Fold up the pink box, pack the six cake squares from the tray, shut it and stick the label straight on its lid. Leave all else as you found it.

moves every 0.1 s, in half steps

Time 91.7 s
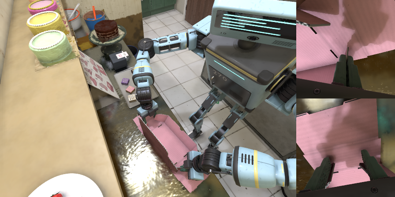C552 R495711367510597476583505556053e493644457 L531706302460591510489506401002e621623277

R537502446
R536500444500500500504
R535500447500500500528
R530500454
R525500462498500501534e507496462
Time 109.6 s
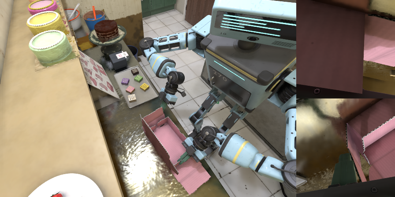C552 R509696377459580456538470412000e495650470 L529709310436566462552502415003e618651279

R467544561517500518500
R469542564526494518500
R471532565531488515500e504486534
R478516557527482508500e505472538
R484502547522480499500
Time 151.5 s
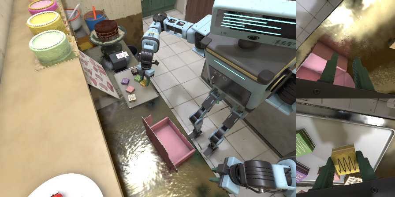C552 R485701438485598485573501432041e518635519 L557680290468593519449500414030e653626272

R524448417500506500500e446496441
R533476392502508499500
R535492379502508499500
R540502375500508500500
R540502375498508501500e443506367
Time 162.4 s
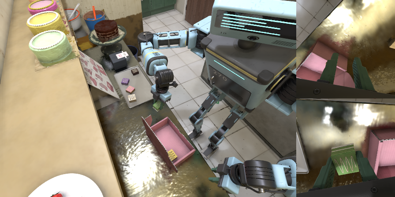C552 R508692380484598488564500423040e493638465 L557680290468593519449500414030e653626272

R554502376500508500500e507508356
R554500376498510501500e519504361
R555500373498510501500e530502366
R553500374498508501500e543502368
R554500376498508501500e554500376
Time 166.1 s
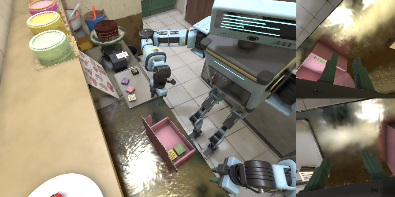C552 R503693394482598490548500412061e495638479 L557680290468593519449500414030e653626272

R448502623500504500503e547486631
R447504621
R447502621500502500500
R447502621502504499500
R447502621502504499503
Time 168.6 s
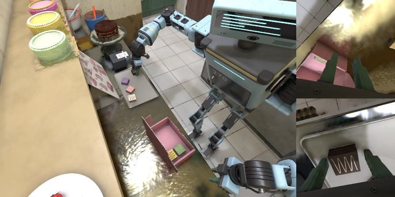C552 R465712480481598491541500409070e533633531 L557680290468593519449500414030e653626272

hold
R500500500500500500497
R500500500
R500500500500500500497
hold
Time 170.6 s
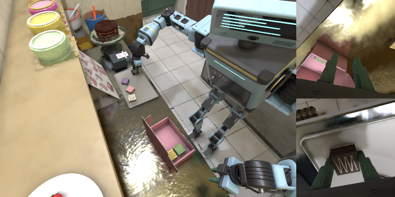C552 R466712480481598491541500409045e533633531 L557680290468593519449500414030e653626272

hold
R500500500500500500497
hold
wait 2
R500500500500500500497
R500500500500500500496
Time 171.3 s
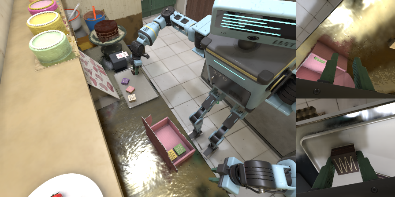C552 R466712480481598491541500409041e533633531 L557680290468593519449500414030e653626272

R500500500500500500508
R500500500500500500508
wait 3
R500478500
R499452498
R502426495
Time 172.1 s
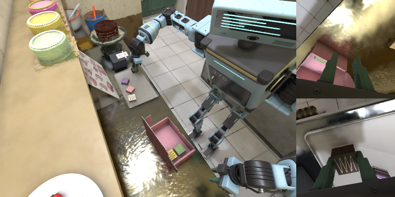C552 R466705480481598491541500409040e534632531 L557680290468593519449500414030e653626272

R505414484
R515424451
R526448416502498499500
R535474391502496499500
R538492380500496500500
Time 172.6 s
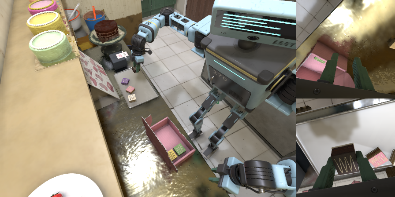C552 R472691461481598492543501410040e530632529 L557680290468593519449500414030e653626272

R541502374499496498500
R541502374
R543502373500496500500e423512423
R543500373e424504413
R541500374498496501500
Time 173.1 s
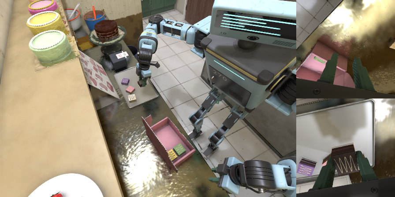C552 R483691427481598491545500411040e510635510 L557680290468593519449500414030e653626272

R542502375
R542502375500496500500
R540500375500496500500e448504378
R541502374500496500500e459502368
R541502374e471504368
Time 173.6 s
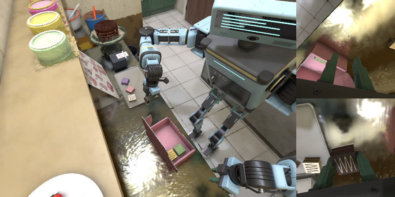C552 R494692393482598491548501412040e495637478 L557680290468593519449500414030e653626272

R541502374498496501500e483504366
R540500375498496501500
R541500374498496501500
R541500374
R541500374498496501500e528500374
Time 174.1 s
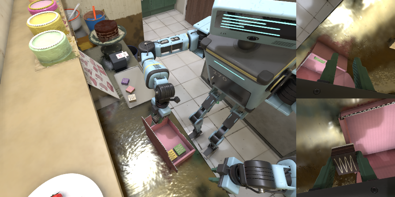C552 R505692359482598490550500413040e494639443 L557680290468593519449500414030e653626272

R541502376e537496378
R536502385498496501500e543498389
R531506397e547504405
R517526425498498501500e538512432
R503550455498498501500
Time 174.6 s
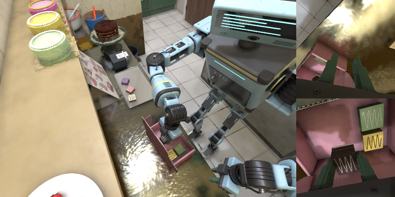C552 R514694334483598490552500415040e506639415 L557680290468593519449500414030e653626272

R491562480
R489554492
R493548499
R498544501
R498536501
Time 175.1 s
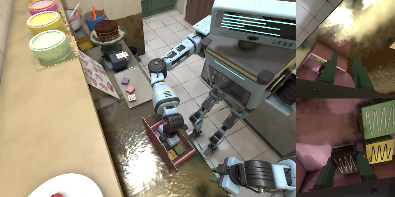C552 R512710331483598489553500415040e508647413 L557680290468593519449500414030e653626272

R500530500500500500514
R500516500500500500512
hold
hold
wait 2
R499472498
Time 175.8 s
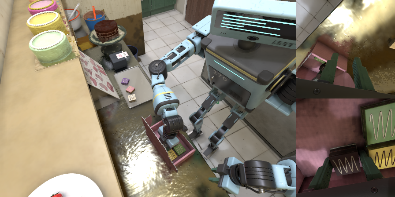C552 R512713331483598489553500415052e509650413 L557680290468593519449500414030e653626272

R500442500e493464499
R505420504e488452504
R506418515500500500503e484452513
R490436544500496500500e470466541
R466458577500492500500
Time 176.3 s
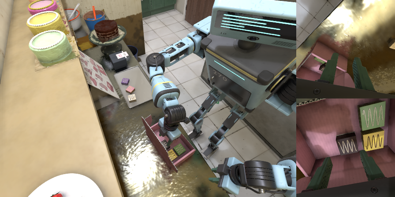C552 R512694335482598489554500416055e504639417 L557680289468593519449500414030e653626272

R446484603502490499500
R439498614502488499504
R434504619502486499500e462500629
R434504619500486500500e473496632
R433504622500486500500e485496633
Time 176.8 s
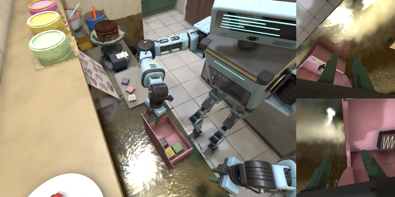C552 R496692365483598487563500422059e493638449 L557680290468593519449500414030e653626272

R435504621501486497504e496498633
R435504621501488497500e507496623
R434504619502488499500
R434504619500486500500
R434502619500486500505
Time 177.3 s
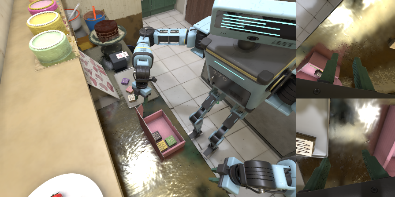C552 R478693397486598485572500431063e496638482 L557680290468593519449500414030e653626272

R434504619500488500500
R435502616500488500500e539490586
R438502610500486500500e537486573
R447506596502486499500 Le500498500
R462518570
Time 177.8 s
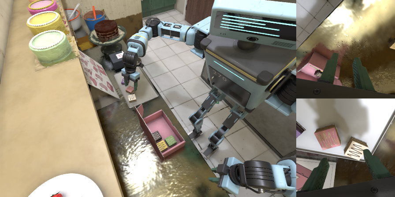C552 R462695427488598483580500441068e506636504 L557681290468593519449500414030e653627272

R476524540501498502503
R490524519
hold
hold
hold
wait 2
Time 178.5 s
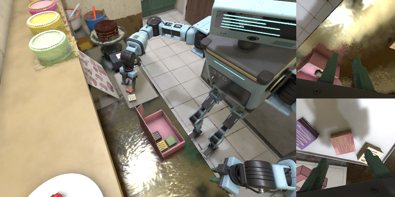C552 R459698433488598483581500441071e507637507 L557680290468593519449500414030e653626272

R504522503500498500500
R506544506499496498500
R504552507
R503546505
R503540501
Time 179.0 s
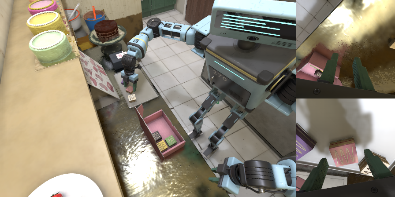C552 R460708434489598483582499443071e508639507 L557680290468593519449500414030e653626272

R500532500
R500518500
hold
hold
R500500500500500500497
R500500500500500500496
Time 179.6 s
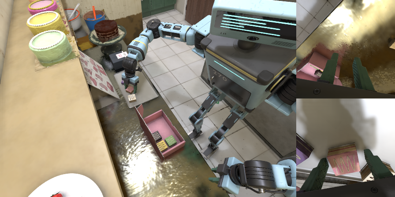C552 R460712434489598483582500443071e507640506 L557680290468593519449500414030e653626272

hold
R500500500500500500497
hold
R500500500500500500497
hold
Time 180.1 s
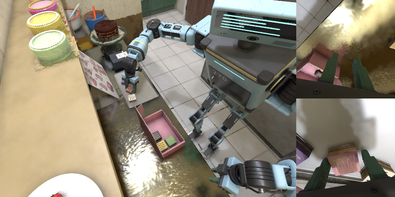C552 R460712434489598483582500443061e507640506 L557680290468593519449500414030e653626272

R500500500500500500497
hold
R500500500500500500497
hold
R500500500500500500497
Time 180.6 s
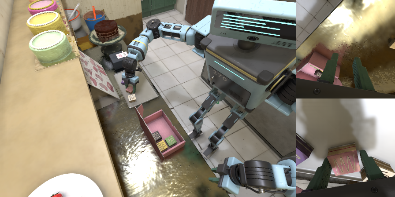C552 R460712434489598483582500443055e507640506 L557680290468593519449500414030e653626272

hold
R500500500500500500497
hold
R500500500500500500497
hold
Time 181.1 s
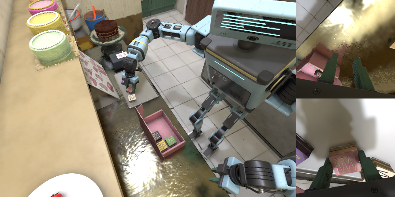C552 R460712434489598483582500443048e507640506 L557680290468593519449500414030e653626272

hold
R500500500500500500497
hold
hold
R500500500500500500497
hold
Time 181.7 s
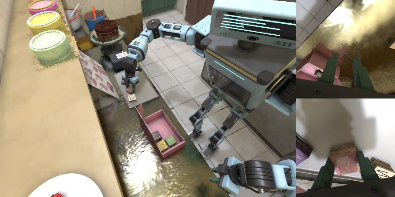C552 R460712434488598483582500443043e507640506 L557680290468593519449500414030e653626272

hold
R500478500
R500450500500500500497
R502422495500500500496
R508410485
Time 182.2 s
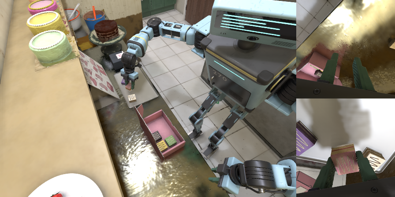C552 R460703434488598483582500443040e508638507 L557680290468593519449500414030e653626272

R524422456500510500500
R543444423500520500500
R557470399500524500500e464494440
R565490388500526500500e459496422
R569500384502526499500e457502407
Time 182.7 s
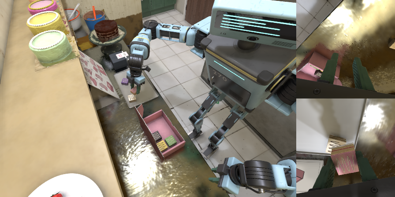C552 R472690413485598485571500430040e501636496 L557680290468593519449500414030e653626272

R569502384500526500500e461504396
R570502385500524500500e467504391
R574502388500520500500e475504384
R578502391500514500500e483504380
R581504393500510500500e492506379
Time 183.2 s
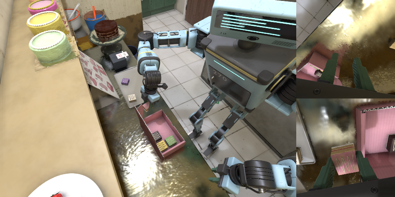C552 R493690380483598489555500417040e493637466 L557680290468593519449500414030e653626272

R581502393498510501500e502504376
R582502395498510501500e513504375
R577504402500510500500e521504382
R567508412500508500500e528506395
R547530439498506501500e523518429
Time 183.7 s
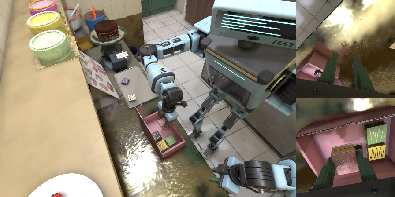C552 R512691356482598491548501412040e497638434 L557680290468593519449500414030e653626272

R528552467e516530462
R513564491e509534486
R504560498
R501552502
R503544501
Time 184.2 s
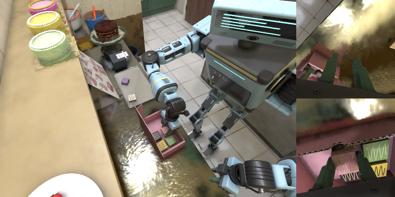C552 R516706351481598490547500412040e499646429 L557680290468593519449500414030e653626272

R500534500
R500530500500500500512
R498518501
hold
hold
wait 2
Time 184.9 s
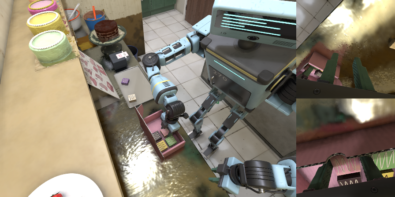C552 R516712351481598490547500412052e500650429 L557680290468593519449500414030e653626272

R502472499
R501442497502502499500
R496420497e494454497
R493418504e491450505
R475430529500502500500e482460534
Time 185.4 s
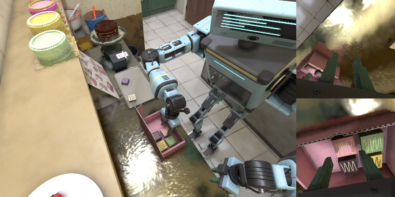C552 R515697351482598491547500411052e499641429 L557680290468593519449500414030e653626272

R454452558500504500500e476474565
R432476586500504500500e472486596
R422490600500504500500e477492614
R418500610501506497500e485498621
R417500608502506499500e494498621
